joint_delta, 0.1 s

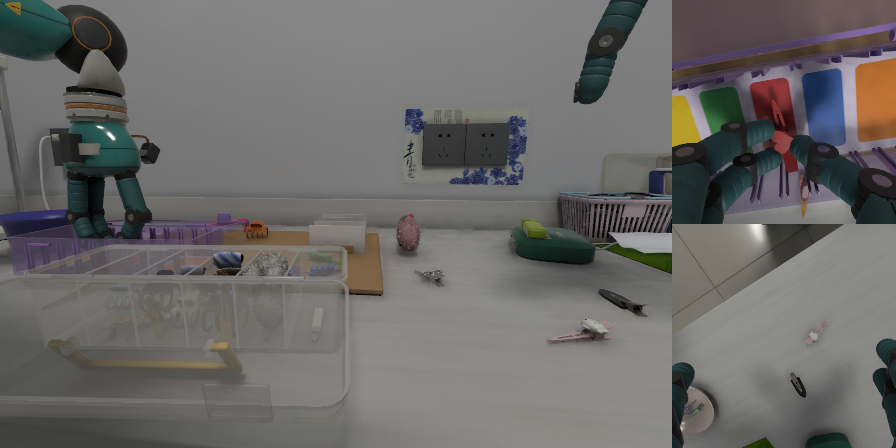R joints 137 52 -71 105 112 -98 -4, 438 -33 943, 0 0 -100, 0 100 0, 126, tips 0 -75 146, 12 74 147, -12 74 147. L joints 132 134 -108 122 -84 82 -58, 331 503 788, 0 0 -100, 31 -95 0, 8, tips 0 13 146, 12 -15 147, -12 -8 147. Torso joints 306. Base. Head 34 10. Camera 163 52 885, 81 56 -17, 56 -83 0

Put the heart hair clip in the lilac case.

R499500499501499501500500 L498498484501491483503492t500499500i500501500m500502500
